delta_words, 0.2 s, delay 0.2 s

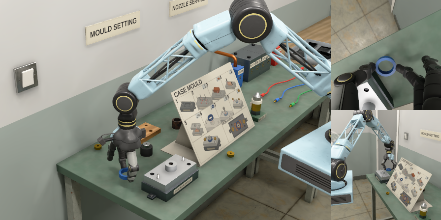R -111 959 1430, -1 100 0, -39 0 92, 52, tips 0 -39 176, 30 101 173, 0 36 178, -30 99 174. Base. Camera 1023, 1 45 89, 100 -2 0

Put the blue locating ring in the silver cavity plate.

R right 95 up 64 away 9 cw 3 close 15t500511498i500494502m500484497r500496501 B500500500
